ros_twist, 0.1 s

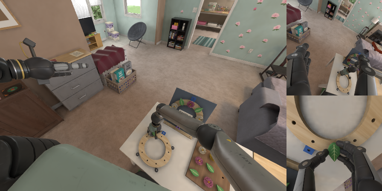R 480 60 41, 0 -1 -100, -39 92 0, 27, tips 0 -23 144, 23 13 146, 0 22 146, -23 14 146. L 396 448 616, 88 -21 -43, -6 -94 34, 126, tips 0 76 145, 23 -74 147, 0 -74 147, -23 -74 147. Base. Camera 128 30 860, 64 23 -73, 34 -94 0

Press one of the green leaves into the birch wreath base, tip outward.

right_twist: {linear: {x: -0.002, y: 0.002, z: -0.053}, angular: {x: 0.00, y: 0.00, z: 0.00}}
right_gripper: {position: 0.013}
right_thumb: {thumb_x: 0.000, thumb_y: 0.000, thumb_z: 0.000}
right_index: {index_x: 0.000, index_y: 0.000, index_z: 0.000}
right_middle: {middle_x: 0.000, middle_y: 0.000, middle_z: 0.000}
right_ring: {ring_x: 0.000, ring_y: 0.000, ring_z: 0.000}
left_twist: {linear: {x: 0.000, y: 0.000, z: 0.000}, angular: {x: 0.00, y: 0.00, z: 0.00}}
left_gripper: {position: 0.126}
left_thumb: {thumb_x: 0.000, thumb_y: 0.000, thumb_z: 0.000}
left_index: {index_x: 0.000, index_y: 0.000, index_z: 0.000}
left_middle: {middle_x: 0.000, middle_y: 0.000, middle_z: 0.000}
left_ring: {ring_x: 0.000, ring_y: 0.000, ring_z: 0.000}
cmd_vel: {linear: {x: 0.000, y: 0.000}, angular: {z: 0.00}}
